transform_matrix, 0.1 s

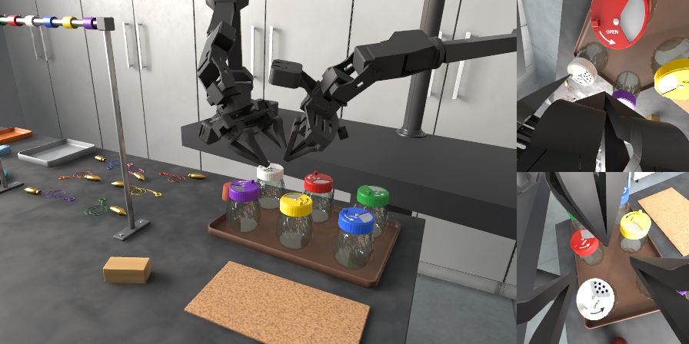R 422 -93 122, -2 70 -71, 100 3 0, 66. L 432 -56 136, 8 -57 -82, 87 43 -22, 0. Camera 971 263 363, -75 -53 -39, -58 81 2
right matrix: -0.024 0.999 -0.025 0.422 0.714 0.034 0.699 -0.093 0.700 -0.001 -0.715 0.122; gripper: 0.066
left matrix: -0.477 0.875 0.083 0.432 0.696 0.434 -0.573 -0.056 -0.537 -0.216 -0.815 0.136; gripper: 0.000

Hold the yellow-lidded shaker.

right matrix: -0.008 1.000 -0.013 0.442 0.744 0.015 0.668 -0.071 0.668 -0.004 -0.744 0.123
left matrix: -0.118 0.990 0.077 0.457 0.807 0.141 -0.573 -0.031 -0.578 -0.005 -0.816 0.136
